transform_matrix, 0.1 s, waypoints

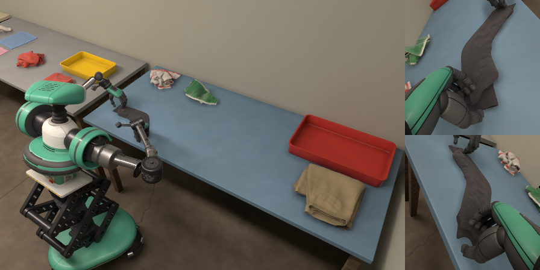R 424 -157 29, -4 6 -100, 81 59 0, 40, tips 15 19 124, 21 74 125, 4 75 126, -12 75 122, -28 77 109. L 575 160 26, -7 -2 -100, -32 95 1, 40, tips 15 -19 124, 21 -75 125, 4 -74 125, -12 -75 122, -27 -77 109. Base. Camera -477 -1229 1296, 60 42 -68, 55 -83 -3
right matrix: -0.589 0.807 -0.043 0.424 0.805 0.590 0.057 -0.157 0.071 -0.001 -0.997 0.029; gripper: 0.040; thumb: 0.015 0.019 0.124; index: 0.021 0.074 0.125; middle: 0.004 0.075 0.126; ring: -0.012 0.075 0.122; little: -0.028 0.077 0.109
left matrix: -0.947 -0.315 -0.068 0.575 -0.315 0.949 -0.017 0.160 0.070 0.006 -0.998 0.026; gripper: 0.040; thumb: 0.015 -0.019 0.124; index: 0.021 -0.075 0.125; middle: 0.004 -0.074 0.125; ring: -0.012 -0.075 0.122; little: -0.027 -0.077 0.109
base: 0.000 0.000 0.000

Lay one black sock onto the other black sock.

right matrix: -0.580 0.814 -0.042 0.421 0.812 0.582 0.052 -0.159 0.067 -0.004 -0.998 0.029; gripper: 0.041; thumb: 0.015 0.018 0.125; middle: 0.004 0.075 0.125
left matrix: -0.947 -0.315 -0.069 0.574 -0.314 0.949 -0.015 0.172 0.070 0.007 -0.998 0.026; gripper: 0.041; middle: 0.004 -0.075 0.125; little: -0.028 -0.075 0.110
